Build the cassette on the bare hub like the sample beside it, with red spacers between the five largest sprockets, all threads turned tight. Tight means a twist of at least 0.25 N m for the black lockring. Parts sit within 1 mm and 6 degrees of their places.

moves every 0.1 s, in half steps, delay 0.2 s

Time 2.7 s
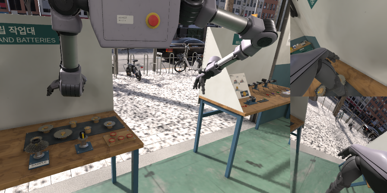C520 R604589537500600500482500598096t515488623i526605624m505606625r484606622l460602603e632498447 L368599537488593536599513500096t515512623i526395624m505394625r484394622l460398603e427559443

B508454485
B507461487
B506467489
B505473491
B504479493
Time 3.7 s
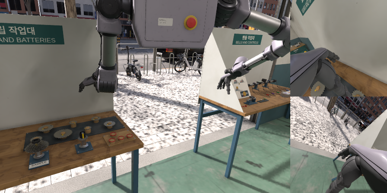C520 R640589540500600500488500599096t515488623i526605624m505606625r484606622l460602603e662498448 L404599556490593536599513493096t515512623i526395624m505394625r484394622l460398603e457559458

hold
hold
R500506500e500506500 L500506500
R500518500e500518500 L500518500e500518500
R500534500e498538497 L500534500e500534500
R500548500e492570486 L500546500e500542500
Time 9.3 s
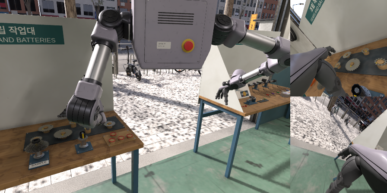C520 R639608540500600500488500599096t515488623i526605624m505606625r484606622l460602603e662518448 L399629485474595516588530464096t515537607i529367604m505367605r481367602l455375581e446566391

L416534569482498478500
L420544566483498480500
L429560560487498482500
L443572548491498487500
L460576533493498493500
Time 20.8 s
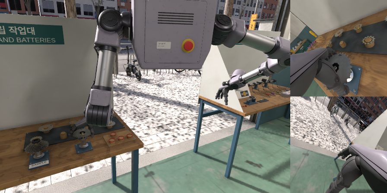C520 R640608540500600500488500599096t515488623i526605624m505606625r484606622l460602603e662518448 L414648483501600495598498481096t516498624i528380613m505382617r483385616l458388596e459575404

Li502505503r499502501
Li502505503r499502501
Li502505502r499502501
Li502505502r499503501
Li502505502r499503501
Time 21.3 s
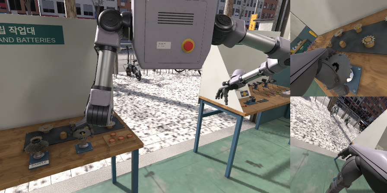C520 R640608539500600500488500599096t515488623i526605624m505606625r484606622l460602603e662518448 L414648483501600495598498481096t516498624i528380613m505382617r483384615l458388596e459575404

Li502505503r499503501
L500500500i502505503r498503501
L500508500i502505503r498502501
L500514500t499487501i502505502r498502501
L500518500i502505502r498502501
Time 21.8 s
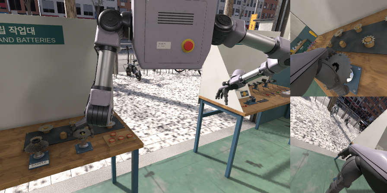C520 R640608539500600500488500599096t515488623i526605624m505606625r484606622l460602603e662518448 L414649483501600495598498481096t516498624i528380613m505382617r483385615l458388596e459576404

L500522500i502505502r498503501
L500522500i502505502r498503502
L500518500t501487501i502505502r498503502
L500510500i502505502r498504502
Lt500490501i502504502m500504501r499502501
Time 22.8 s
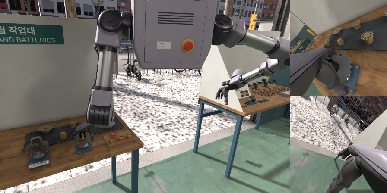C520 R640608539500600500488500599096t515488623i526605624m505606625r484606622l460602603e662518448 L414655483501600495598498481096t515500624i528378613m505380617r483383615l458388596e459576407

Lt500503501i500497497m500497497r500496497l499495496
Lt500512498i501493494m500492493r499491493l498491491
Lt501530485i501492495m500489491r499489491l497488488
Lt501529486i501494496r499491493
Lt501521488i500496498m500496498r499494495
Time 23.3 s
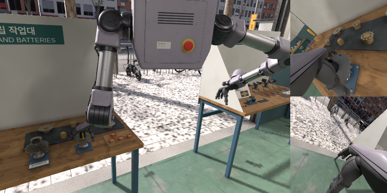C520 R640608540500600500488500599096t515488623i526605624m505606625r484606622l460602603e662518448 L414655483501600495598498481096t514508623i528374608m505375611r482377610l457384592e459576407

Lt500512491l499497496
Lt500506495
Lt500503497
hold
Lt500501499
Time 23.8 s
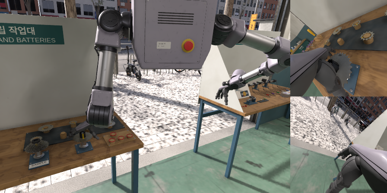C520 R640608540500600500488500599096t515488623i526605624m505606625r484606622l460602603e662518448 L414655483501600495598498481096t515537607i529369606m505369607r481369604l456377585e459576407

Li500501501
Li500502501
hold
Li500501501
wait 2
L500498500
L500486500
L500468500
L500440500
L499418498
L499426498
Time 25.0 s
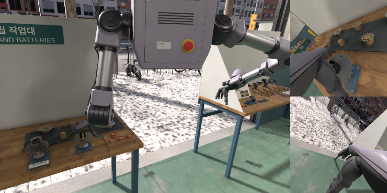C520 R640608540500600500488500599096t515488623i526605624m505606625r484606622l460602603e662518448 L414650483501600495598498481096t515537607i529370606m505369607r481369604l456377585e459575404

L500452500
L501476502
L500492500
hold
hold
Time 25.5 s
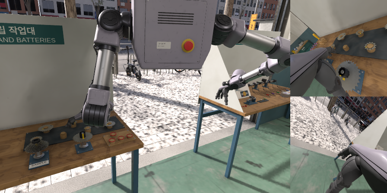C520 R640608540500600500488500599096t515488623i526605624m505606625r484606622l460602603e662518448 L414636483501600496598498481096t515537607i529370606m505369607r481369604l456377585e457574401

hold
Lt500498502i500503504m500501502r500502501
Lt500492508i499509510m500507507r502518508l501506507
Lt500484511i498516513m500515512r506564505l508536520
Lt500479513i497524515m500518513r507585474l515573507
Lt500483509i498516509m500517511r505567455l515576469
Li499510505m500512507r502530463l509548458
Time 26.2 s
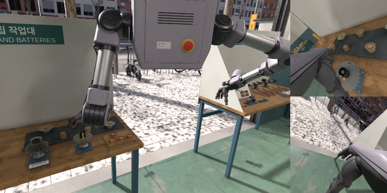C520 R640608540500600500488500599096t515488623i526605624m505606625r484606622l460602603e662518448 L414636483501600495598498481096t515526616i527381618m505378616r485411614l460398602e457574401

Li500503501r500506481
Lr500501494
L501500502500502500500t500498500i500504501m500503500r500500496l500500495
L509500509500514500500t499495501i499507501m500506500r500500498
L518500515501528502500t499492501i499510501m500509500
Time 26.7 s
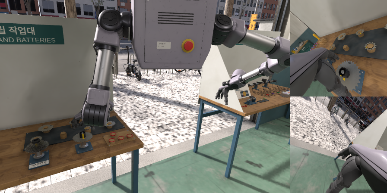C520 R640608540500600500488500599096t515488623i526605624m505606625r484606622l460602603e662518448 L414636483501600495598498481096t516512623i526395624m505393625r489460567l473463563e457574401

L522500517503536500500t500490501i499510500m500510500
L523500518502536499500t500489501i499510500m500511500
L522500521502538499500t500489500i499510500m500511500
L524500520503538500500t500489500i499511500m500511500
L523500518503536500500t500490500i500504500m500510500
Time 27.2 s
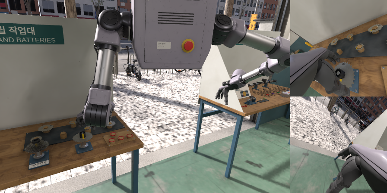C520 R639608539500600500488500599096t515488623i526605624m505606625r484606622l460602603e662518448 L418636487500600496589498455075t515499625i524410626m505407625r489460566l473462560e460573399

L523500518503536500500t500495500i500504500m500505500
L525500522502538499500t500496500m500504500
L529500524502538499500t500495500i500504500l500500499
L530500528503536500500t500501500i500501500m500501500
L532500529503536500500t500498500i500502500m500502500
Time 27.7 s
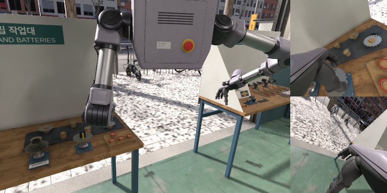C520 R640608539500600500488500599096t515488623i526605624m505606625r484606622l460602603e662518448 L425636492498600498568499427054t515488624i524419626m505418625r489460566l473462560e461573397

L532498529502536499500t500501500i500499500m500501500
L531498527502538499500m500499500l500500501
L531500527502538499500m500499500
L530502525502536499500
L530504528502536499500
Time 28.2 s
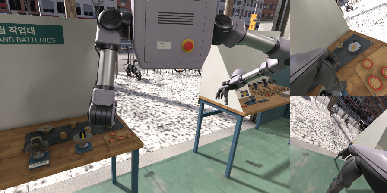C520 R640608540500600500488500599096t515488623i526605624m505606625r484606622l460602603e662518448 L434636500498600500539501408052t515487625i524419626m505419625r489460566l473462559e463574400

L532506529502538499500
L536516531502538499500
L537528532500536497500
L539550534499534498500
L537568535500530500500
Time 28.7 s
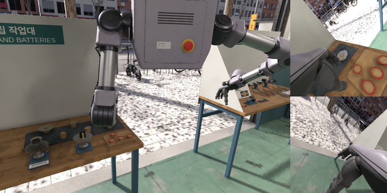C520 R640608539500600500488500599096t515488623i526605624m505606625r484606622l460602603e662518448 L443639508499600502506502400053t515487625i524419626m505419625r489460566l473462560e464577407

L531572527502520499500
L520562515502512499500
L509552506
L502538503500502500500
L500520500
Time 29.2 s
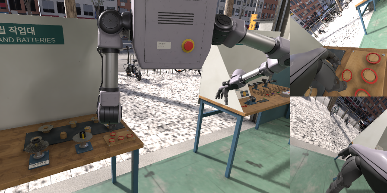C520 R640608539500600500488500599096t515488623i526605624m505606625r484606622l460602603e662518448 L451656514500600502486502401053t515487625i524419626m505419625r489460566l473462560e467580418

L500506500
hold
hold
hold
L501506502
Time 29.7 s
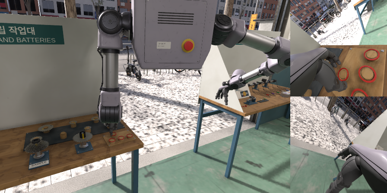C520 R640608540500600500488500599096t515488623i526605624m505606625r484606622l460602603e662518448 L451659515500600502485502401053t515487625i524419626m505419625r489460566l473462560e467580419

L501512502
L501514504
L500516503
L500516500
L500514500
L500508500
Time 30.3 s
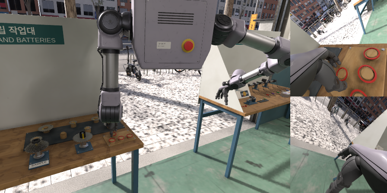C520 R640608540500600500488500599096t515488623i526605624m505606625r484606622l460602603e662518448 L451663515500600502486502401053t515487625i524419626m505419625r489460566l473462560e467581421

hold
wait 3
Lt500497500i500503500m500504500
Lt500493500i499507500m500507500
Lt500495500i500505500m500505500
Lt500496500i500505500m500505500
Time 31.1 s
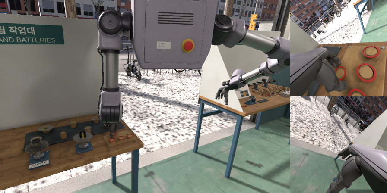C520 R640608540500600500488500599096t515488623i526605624m505606625r484606622l460602603e662518448 L451664515500600502486502401050t515486625i523420626m505421625r489460566l473462560e467581421

Lt500496500i500505500m500505500
Lm500504500
Lt500499500i500501500m500501500
Lt500494499i500502499m500501499r500500499l500500499
L500502500t501490498i500504499m500503499r500500497l500500497
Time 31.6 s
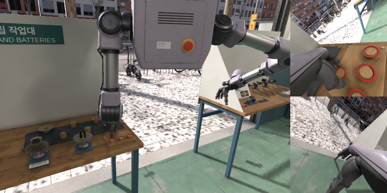C520 R640608540500600500488500599096t515488623i526605624m505606625r484606622l460602603e662518448 L451664515500600502486502401039t515481625i523427626m505427625r489460566l473462560e467581421

Lm500504499
Lt501490498i500506499m500506498r500500497
L500500500r500500497l500500498
Lt500491499m500506499l500500498
Lm500505499r500500497l500500498
Lr500499497l500500498
L500490500
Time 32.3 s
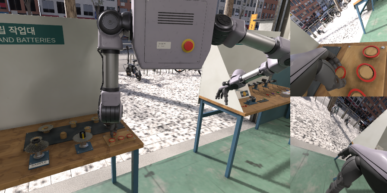C520 R640608540500600500488500599096t515488623i526605624m505606625r484606622l460602603e662518448 L451664515500600502486502401037t515480624i523428625m505428625r489460561l473462556e467581422

L500470500t501490498r500499498l500499498
L495444496500498500500
L485422489500494500500i500504499r500499498l500499498
L472412478500490500500
L464412469500484500500
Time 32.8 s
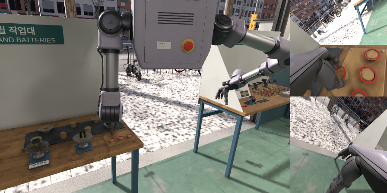C520 R640608540500600500488500599096t515488623i526605624m505606625r484606622l460602603e662518448 L450656515500600502487502401037t515480624i523428625m505428625r488459558l473462553e466580416

L455428463500476500500r500499499l500499499
L448450458499470498500
L447472456499466498500
L448486458500464500500
L452496460501462502500
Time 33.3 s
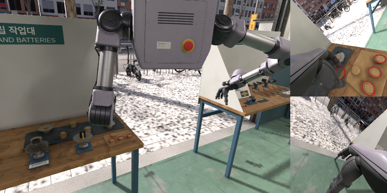C520 R640608540500600500488500599096t515488623i526605624m505606625r484606622l460602603e662518448 L439637506500600502507502400037t515480624i523428625m505428625r488457556l472460551e457574402

L452500460500464500500
L451502459500464500500
L450500460500464503500
L456502462500464500500
L463502468500464500500
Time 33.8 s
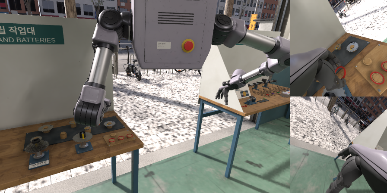C520 R639608539500600500488500599096t515488623i526605624m505606625r484606622l460602603e662518448 L425636495499600502540502408037t515480624i523428625m505428625r488457556l472460551e450569393

L463500472500464500500
L466500473500464500500
L467504474498466501500
L469514473498466501500
L476524480500474500500
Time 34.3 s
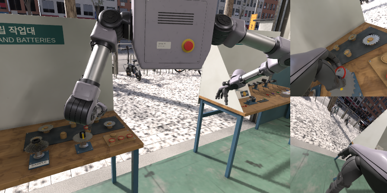C520 R640608539500600500488500599096t515488623i526605624m505606625r484606622l460602603e662518448 L415636486499600502567502426037t515480624i523428625m505428625r488457556l472460551e446565390

L486530488501486502500
L495524496501494502500
hold
L500502500
hold
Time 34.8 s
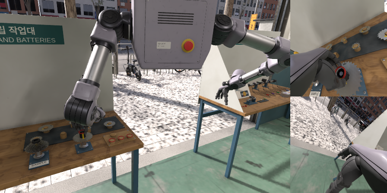C520 R640608539500600500488500599096t515488623i526605624m505606625r484606622l460602603e662518448 L411642483498600502579503438037t515480624i523428625m505428625r488457556l472460551e447567391

hold
hold
L500502500
L498504501
L498504501
Lt502490499l500499500
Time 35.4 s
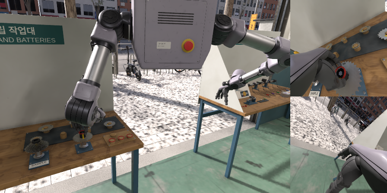C520 R640608539500600500488500599096t515488623i526605624m505606625r484606622l460602603e662518448 L411642483498600502579503438037t515480624i523428625m505428625r488457556l472460551e447567391

L500502500
hold
hold
L500502500
hold
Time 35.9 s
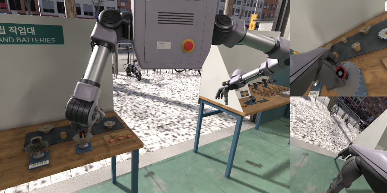C520 R640608539500600500488500599096t515488623i526605624m505606625r484606622l460602603e662518448 L411643483498600502579503438037t516480625i523428625m505428625r488457556l472459551e447567392

hold
L500502500
hold
hold
L500502500
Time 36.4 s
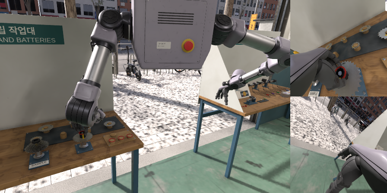C520 R640608539500600500488500599096t515488623i526605624m505606625r484606622l460602603e662518448 L410643483498600502579503438037t516480625i523428625m505428625r488457556l472459551e447567392

L500500500
hold
hold
hold
Lt500490498
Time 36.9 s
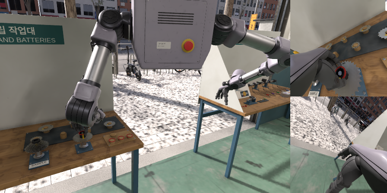C520 R640608539500600500488500599096t515488623i526605624m505606625r484606622l460602603e662518448 L410643483498600502579503438037t516480625i523428625m505428625r488457556l472459551e447567392

hold
L500504500
L500512500
L500520500
L500522500
L500516500
hold
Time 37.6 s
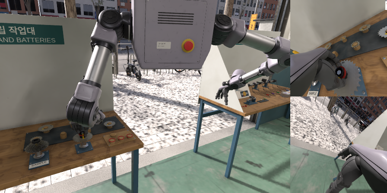C520 R640608540500600500488500599096t515488623i526605624m505606625r484606622l460602603e662518448 L410646483498600502579503438037t515480624i523428625m505428625r488457556l472459551e448568393

L500502500t500495499i500502500m500503499
Lt500500501i500501500m500501500
Lt500501500i500499500m500499500
hold
Lt500500499i500498500m500498500
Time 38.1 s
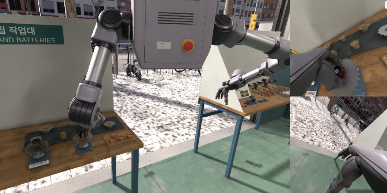C520 R640608540500600500488500599096t515488623i526605624m505606625r484606622l460602603e662518448 L410648483498600502579503438038t515481625i523428625m505428625r488457556l472459551e449568393

Lt500501500
Lt500505500i500495500m500495500r500500501
Li500495500m500495500r500502505l500502504
Lt500503500r500501505l500501504
Li500498500m500498500r500501505l500501504
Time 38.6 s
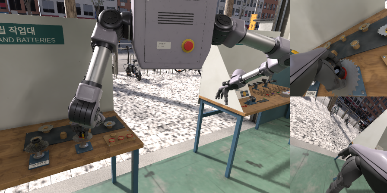C520 R640608540500600500488500599096t515488623i526605624m505606625r484606622l460602603e662518448 L410648483498600502579503438045t515484625i523424625m505423625r488457556l472459551e449568393

Lr500501505l500501504
Li500499500r500501505l500501504
Ll500501503
Ll500501502
L500494500r500500501
